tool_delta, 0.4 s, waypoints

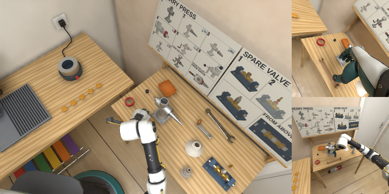R -41 954 348, 0 100 0, 34 0 94, 60, tips 15 9 124, 21 84 125, 4 84 125, -13 84 122, -28 87 110. Base. Camera 1968, 0 89 46, 100 0 0

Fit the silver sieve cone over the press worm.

R501501500t500500500i500500500m500500500r500500500l501500500 B490484500
